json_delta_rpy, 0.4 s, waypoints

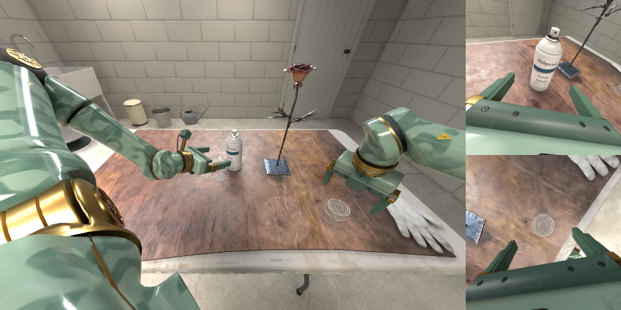R 613 28 880, 21 -2 -98, -9 -100 0, 110. L 475 424 864, 93 1 -37, 1 -100 1, 110. Camera 200 61 1225, 55 56 -62, 71 -71 0

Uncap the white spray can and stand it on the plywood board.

{"right": {"position": {"x": -0.4, "y": 0.4, "z": 6.5}, "rotation": {"roll": -0.1, "pitch": 0.2, "yaw": 0.0}}, "left": {"position": {"x": -3.6, "y": 1.0, "z": 4.8}, "rotation": {"roll": 0.1, "pitch": 0.0, "yaw": 0.1}}}
